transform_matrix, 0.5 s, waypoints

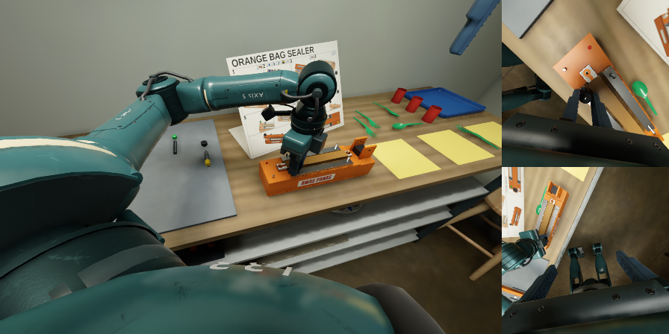R 412 -65 384, 0 0 -100, 0 -100 0, 110. L 437 141 88, 0 0 -100, 100 -5 0, 22. Base. Head 34 46. Camera 96 46 433, 57 39 -72, 57 -82 0
right matrix: 1.000 0.000 0.000 0.412 0.000 -1.000 0.000 -0.065 0.000 0.000 -1.000 0.384; gripper: 0.110
left matrix: 0.054 0.999 0.001 0.437 0.999 -0.054 -0.002 0.141 -0.002 0.001 -1.000 0.088; gripper: 0.022
base: 0.000 0.000 0.000
head: 0.601 0.800

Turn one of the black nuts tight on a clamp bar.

right matrix: 1.000 0.000 0.000 0.411 0.000 -1.000 0.000 -0.065 0.000 0.000 -1.000 0.384
left matrix: 0.817 0.577 -0.001 0.437 0.577 -0.817 -0.001 0.141 -0.001 0.001 -1.000 0.088; gripper: 0.015
